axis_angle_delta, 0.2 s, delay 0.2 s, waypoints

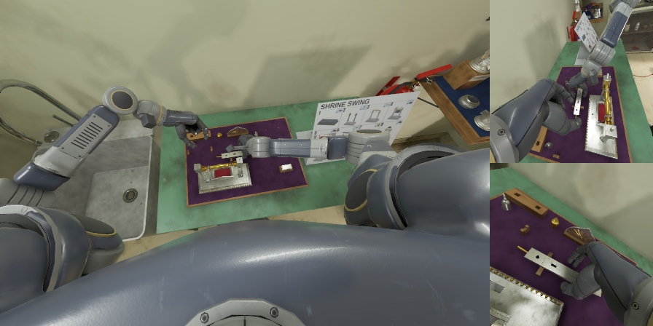R 440 -51 46, -8 17 -98, 100 3 -8, 42, tips 15 18 124, 23 75 125, 6 75 125, -10 40 66, -21 39 60. L 405 105 251, -36 -21 -91, -51 86 0, 22, tips 15 -21 125, 15 -73 125, 6 -44 74, -10 -40 66, -22 -39 60. Base. Head -9 67. Camera 91 -8 751, 38 -6 -92, -15 -99 0

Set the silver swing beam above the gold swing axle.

right position: -0.2 0.2 -0.8; rotation: 0.68 0.25 -0.69 0.5; gripper: 4.3; thumb: 0.0 -0.1 0.0; index: 0.0 0.0 0.0; middle: 0.0 0.1 0.0; ring: 0.0 0.0 -0.1; little: 0.0 0.1 0.0
left position: 0.1 -0.1 0.1; gripper: 2.2; thumb: 0.0 0.0 0.0; index: -0.1 0.0 0.0; middle: 0.0 0.0 0.0; ring: 0.1 0.0 0.0; little: 0.0 0.0 -0.1
base: 0.0 0.0 0.0
head: 0.2 -0.8
